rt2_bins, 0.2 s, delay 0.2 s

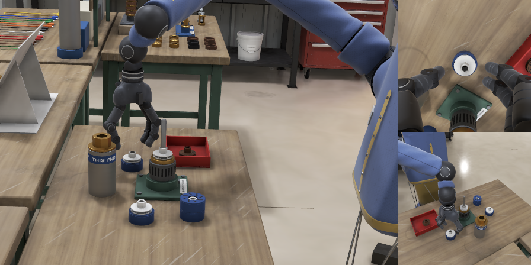R 815 -6 84, 0 0 -100, -79 -61 0, 72, tips 0 -48 177, 15 46 178, -15 46 178. Camera 491 1727 750, 7 -94 -34, -99 -9 5

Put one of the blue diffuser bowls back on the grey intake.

0 128 128 125 128 128 128 134 128 128 128 128 128 128 128 128 128
